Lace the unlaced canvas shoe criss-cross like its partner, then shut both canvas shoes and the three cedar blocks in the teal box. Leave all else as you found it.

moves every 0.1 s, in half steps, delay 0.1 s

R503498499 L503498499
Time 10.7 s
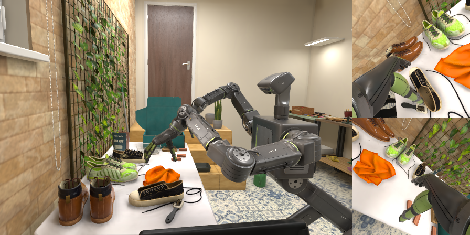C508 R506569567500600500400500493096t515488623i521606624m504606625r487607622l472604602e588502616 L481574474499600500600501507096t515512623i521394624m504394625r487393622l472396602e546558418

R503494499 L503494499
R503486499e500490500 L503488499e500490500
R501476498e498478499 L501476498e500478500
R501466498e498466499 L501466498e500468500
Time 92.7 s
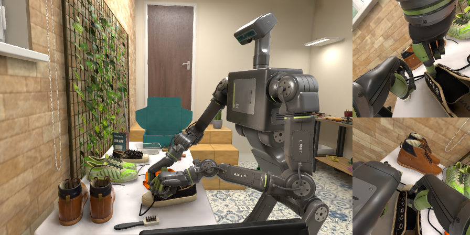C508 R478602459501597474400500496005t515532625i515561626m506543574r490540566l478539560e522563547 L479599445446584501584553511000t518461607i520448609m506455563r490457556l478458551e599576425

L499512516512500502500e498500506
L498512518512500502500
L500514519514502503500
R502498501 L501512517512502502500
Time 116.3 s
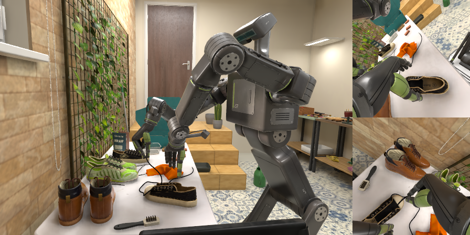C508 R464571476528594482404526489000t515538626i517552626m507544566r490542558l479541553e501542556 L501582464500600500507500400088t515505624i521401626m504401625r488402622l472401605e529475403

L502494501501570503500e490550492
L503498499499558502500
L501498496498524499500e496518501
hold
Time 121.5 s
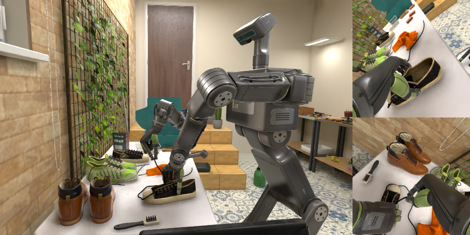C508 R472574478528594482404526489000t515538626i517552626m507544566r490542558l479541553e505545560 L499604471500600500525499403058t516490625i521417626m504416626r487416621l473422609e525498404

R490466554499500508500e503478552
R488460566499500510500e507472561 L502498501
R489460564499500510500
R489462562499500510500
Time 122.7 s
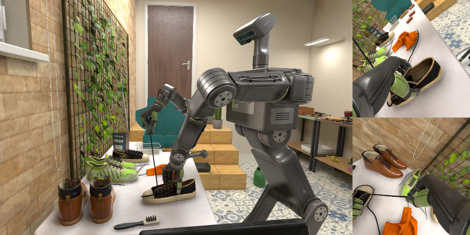C508 R463551517507598480401505489000t515538626i517552626m507544566r490542558l479541553e515528593 L499604471500600500525499403058t516490625i521417626m504416626r487416621l473422609e525498403

R490464556499500510500
R495476534500500506500
hold
hold
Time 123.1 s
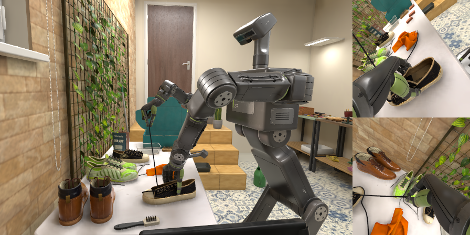C508 R461545526502598479401500488000t515538626i517552626m507544566r490542558l479541553e522521602 L499604471500600499525499403058t516490625i521417626m504416626r487416621l473422609e525498403

hold
hold
hold
R524510466480494495500 L503500499t501476496i500514498m500508498r500503500
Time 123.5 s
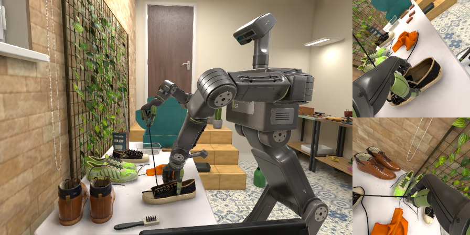C508 R461546526503598479401500489000t515538626i517552626m507544566r490542558l479541553e522521602 L499604471500600500525499403058t516490625i521417626m504416626r487416621l473422609e525498403

R543520430461488491500 L503494499t500492500i500505500m500503500r500501500
R552526414453484488500e520524505 L503464499t500501500i500499500m500499500r500499500l500499500
R551524414451484488500 L503430499t500503500i500497500m500497500r500496500l500496500
R550524416451486488500 L502418488t500504500i500495500m500495500r500494500l500494500
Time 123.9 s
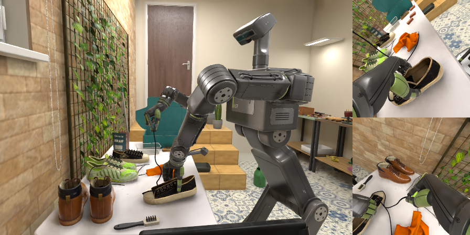C508 R469550511512588454402502479000t515538626i517552626m507544566r490542558l479541553e525524603 L499600471500600499525499403061t516492625i521416626m504415626r487416621l473422609e525496403

R550526416451486488500l500500501 L504422470t500512500i500489500m500489500r500489500l500484498
R551530418451484488500m500500501r499500501 L505432442502500501500t499509500i500491500m500492500r500492500
R550534426455486489500 L506442420i500495500l500492498
R557546458470492494500m500500502r500499502l500500501 L506446409t499500500l500497499
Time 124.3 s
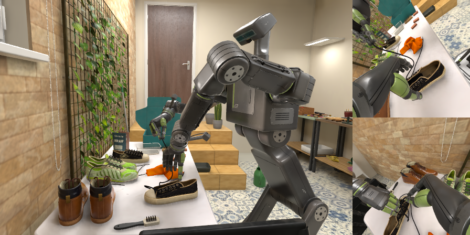C508 R480556493525565428405501468000t515538626i517552626m507544566r490542559l479541553e529535600 L499584462500600500525500403081t516502625i521406626m504405626r487405621l473406607e530482396

R563558494486496497500 L506446409e564478429
R569566519m500500499r500500499 L508446410e567482434
R571570528l500500499 L507448416m500501500e564490442
R570572530 L505466449e542498464
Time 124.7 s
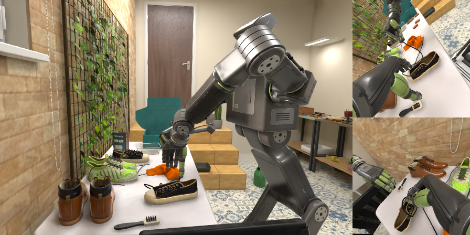C508 R493569491528557423406500465000t515538626i517552626m507544567r490542559l478540554e539539602 L500573442500600500525500403081t515501625i521406626m504405626r487405621l472404607e544477380

R565572533500502500500 L500490481
R560572541500504500500
R555572548500508500500
R553572550500508500500
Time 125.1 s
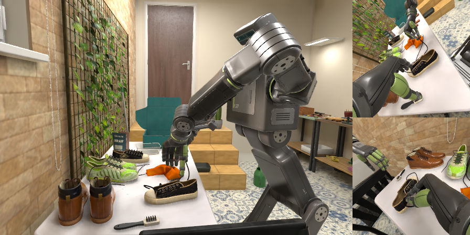C508 R507585500526558423405500467000t515538626i517552626m507544566r490542558l478540553e550537608 L500570438500600500525500403080t515501625i521406626m504406626r487405621l472404607e550477376

R552566547500508500500
R543560548501506498500
R533554547
R522550546
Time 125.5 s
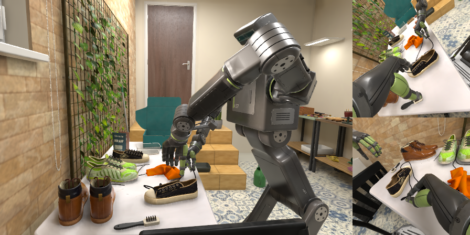C508 R517599510523557421404500473000t515538626i517552626m507544566r490542558l478540553e559533611 L500570438500600500525500403080t515501625i521406626m504406626r487405621l472404607e550477376

R518546546
R516542546
R516538541t501512497
R511524525t501508497i501495498m500500501r500500501l501500501
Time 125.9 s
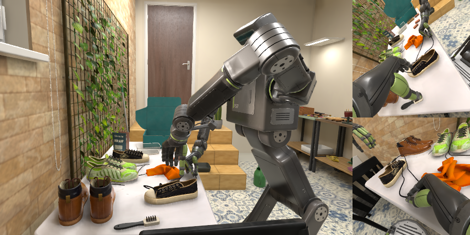C508 R520609520523557421404500472000t515538626i517552626m507544566r490542558l478540553e554529612 L500571438500600500525500403080t515501625i521406626m504406626r487405621l472404607e549477376

Rt500500498i499503499m500499505r500498503l501498503
R503498499t500495499i498511501m500500506r500499507l501499506
Rt500495499i499510499m500500506
Rt500495500i499508499m500500502r500500504l500500504
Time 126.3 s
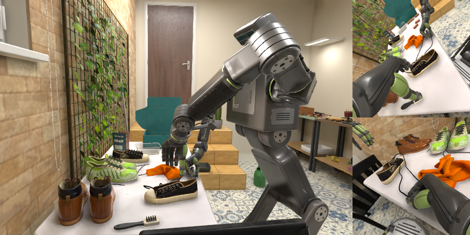C508 R521611523523557421404500472000t515536624i516558626m507544571r490540563l479539557e554529612 L500570438500600500525500403080t515501625i521406626m504406626r487405621l472404607e549477376

Ri500502499m500500502l500500503
Rt500499500
R502494501i500499501
R506472515
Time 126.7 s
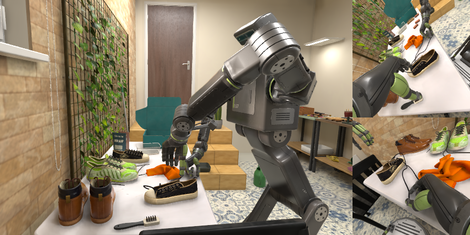C508 R521611523523558421404500472006t515532624i515562625m507544574r490540566l479539560e554529612 L500570438500600500525500403080t515501625i521406626m504406626r487405621l472404607e549477376

R511448529i500499500
R516436535l500500499
R515440530
R509462518
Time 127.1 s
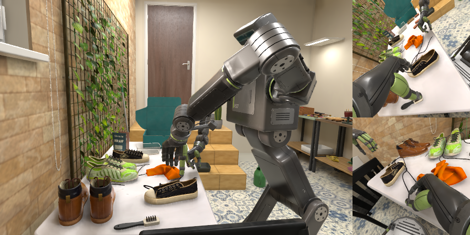C508 R523601529523558422404500472005t515532624i516561625m507544574r490540566l479539560e551518616 L500570438500600500525500403080t515501625i521406626m504406626r487405621l472404607e549477376

R505486504 L503498499
hold
hold
hold
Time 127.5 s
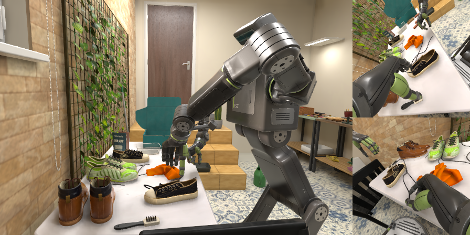C508 R524598530523557421404500472005t515532624i516561625m507544574r490540566l479539560e548511616 L500570438500600500525500403080t515501625i521406626m504406626r487405621l472404607e549477376

hold
hold
hold
L501498503
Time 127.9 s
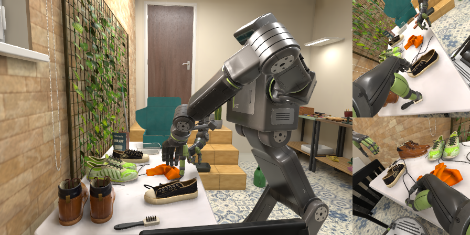C508 R524598530523557421404500472005t515532624i516561625m507544574r490540566l479539560e548511616 L500570438500600500525500403080t515501625i521406626m504406626r487405621l472404607e550477376

L497494509503500503500
L488490521509502510500
L480486535514502515500e494516500
L471480547518500521500e491518501
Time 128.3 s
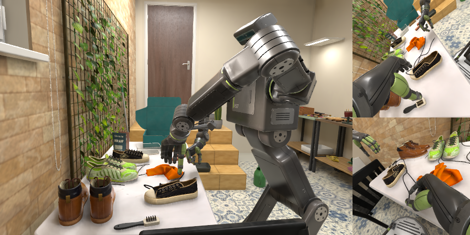C508 R524598530523557421404500472005t515532624i516561625m507544574r490540566l479539560e548511617 L498569442496600505524505403080t515501625i521406626m504406626r487405621l472404607e549478375

L462474557521498524500e489528501
L455466559524496529500e492534497
L447460558525492532500e492540497
L441454556524486534500e492544497
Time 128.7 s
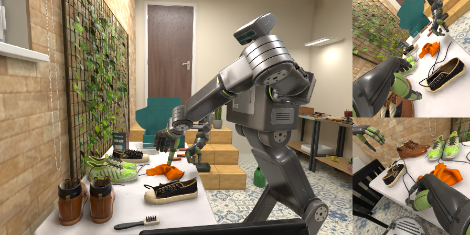C508 R524598530523557421404500472005t515532624i516561625m507544574r490540566l479539560e548511616 L488563455477595520523526406080t515501625i521406626m504406626r487405621l472404607e547483376

L438452545522480535500e492552499
L435450531518474534500
L434456513513468530500e498562495
L440466496507464523500e500568500
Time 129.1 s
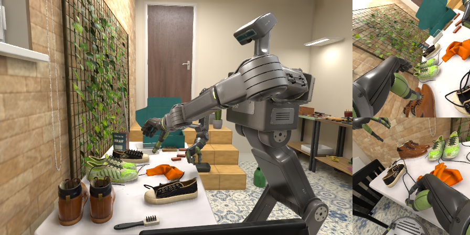C508 R524598530523557421404500472005t515532624i516561625m507544574r490540566l479539560e548511617 L472553465451583528529546416080t515501625i521406626m504406626r487405621l472404607e545493376

L450480479499462515500e504570499
L460494463492464506500e509568499
L476512454487466495500e513570500
L491526451484472484500e513570505
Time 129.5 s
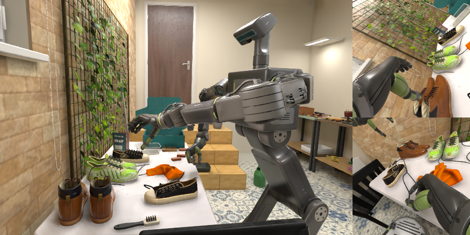C508 R524598530523557421404500472005t515532624i516561625m507544574r490540566l479539560e548511617 L461549460439578511547547425080t515501625i521406626m504406626r487405621l472404607e546506376

L510538451481480475500e517570506
L527546452479488468500e519566506
L545548456481498464500e523566508
L557546462484508461500e527564509
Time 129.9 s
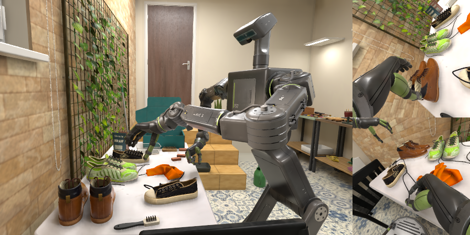C508 R524598530523557421404500472005t515532624i516561625m507544574r490540566l479539560e548511617 L464559449456589492564525428080t515501625i521406626m504406626r487405621l472404607e549521377

L568542468488516460500e528558510
L574534475494524462500e529552508
L575526477498530468500e529548508
L574520481501532471500e529542508
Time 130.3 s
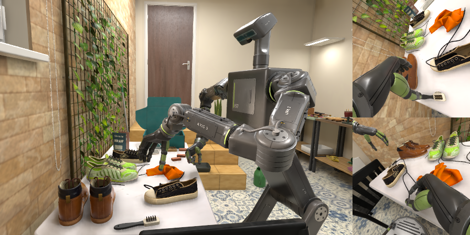C508 R524598530523557421404500472005t515532624i516561625m507544574r490540566l479539560e548511616 L479568442481598489557502418080t515501625i521406626m504406626r487405621l472404607e556534378

L568512485504532476500e527534509
L561506487506530481500e523530508
L553502488507528485500e519524506
L542500489508524490500e517520506
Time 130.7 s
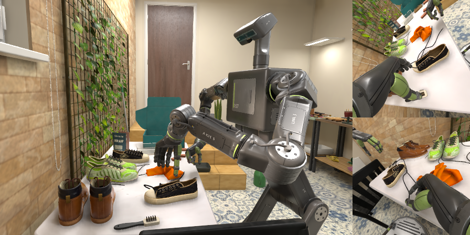C508 R524598530523557421404500472005t515532624i516561625m507544574r490540566l479539560e548511617 L494571439495600495537497407080t515501625i521406626m504406626r487405621l472404607e562542380

L532498492506518494500e513514505
L523500495504510495500e508508503
L511498498503506497500e502504501
hold
